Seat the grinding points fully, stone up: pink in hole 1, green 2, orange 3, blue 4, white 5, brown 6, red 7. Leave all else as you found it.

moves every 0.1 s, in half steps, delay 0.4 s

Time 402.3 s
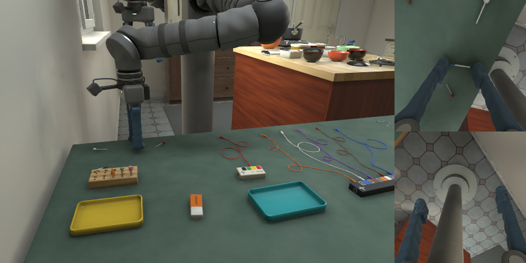C523 R451536490500600500404500528124e401453555 L457583421500600500463500593045e538502413

L500504500500500500490
hold
hold
hold
hold
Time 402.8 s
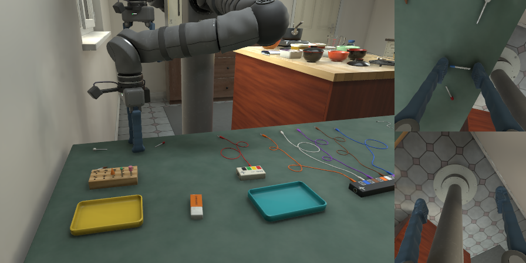C523 R451536490500600500404500528124e401453555 L457585421500600500463500593045e538503414

L500502500500500500497
hold
hold
hold
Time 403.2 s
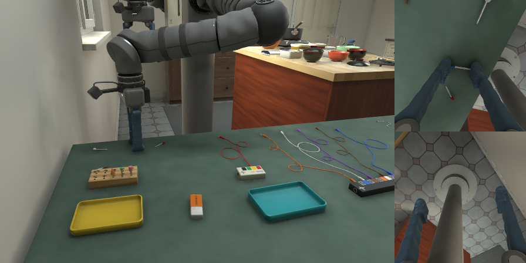C523 R451536490500600500404500528124e401453555 L457585421500600500463500593036e538503414

hold
L500490500
L500480498500496500500
L498474491500482500500
L496478483500462500500
L491486467500430500500
L488490456500402500500
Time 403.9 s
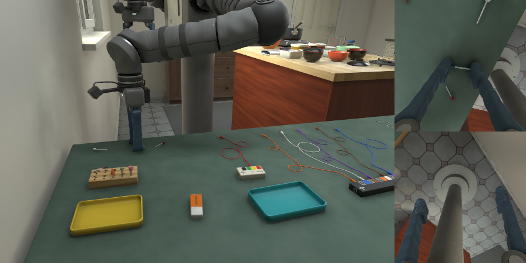C523 R451536490500600500404500528124e401453555 L457584421500600500463500593035e538503414

L486492447500382500500
L487492441498372500500
L488492439498368500500
L486494439498366500500
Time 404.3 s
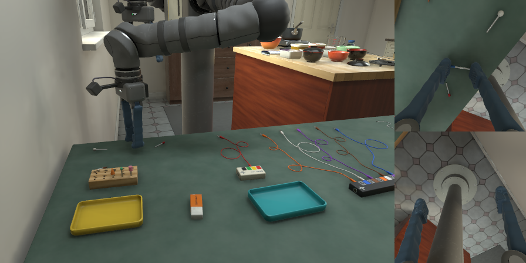C523 R451536490500600500404500528124e401453555 L456581418500600500440500580035e538501413

L485494441498366501500
L485494441498366501500
L486492439498364501500
L486492439500364502500
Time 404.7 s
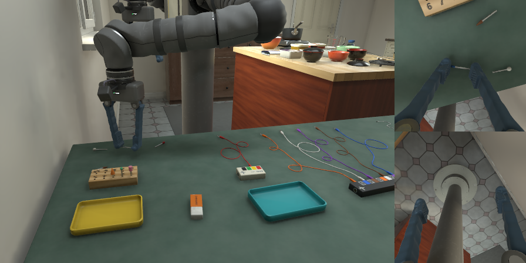C523 R451536490500600500404500528124e401453555 L454579408500600500402500519035e536501413

L486492439500364502500
L485492441500366502500
L485492441498372500500
L486494445498380500500
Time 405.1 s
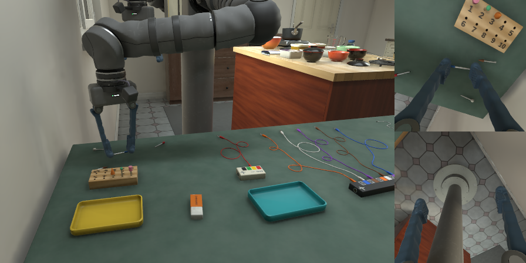C523 R451536490500600500404500528124e401453555 L451578398500600499417500444035e533503412

L489496458498404500500
L492496471498432501500
L497498485498462501500
hold
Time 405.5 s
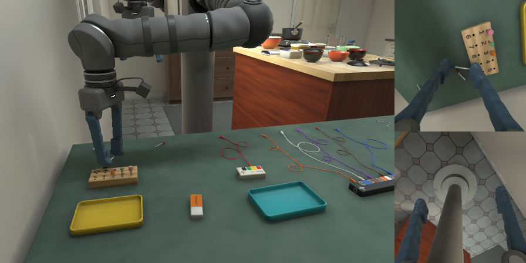C523 R451536490500600500404500528124e401453555 L449577388500600499479499402035e529504412

hold
L500500498
hold
hold
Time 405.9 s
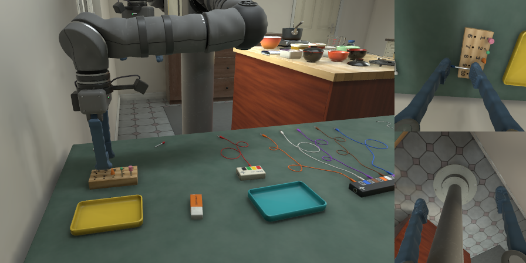C523 R451536490500600500404500528124e401453555 L447576383500600499517499402035e526505412

L498506500
L498514501
L500516502
L500514502
L500510500500498500500
hold
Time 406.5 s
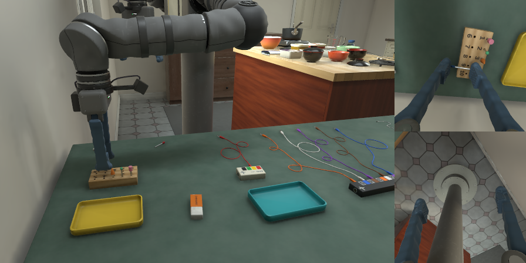C523 R451536490500600500404500528124e401453555 L447577383500600498518498402035e526505412

hold
L500500500500500500510
hold
hold
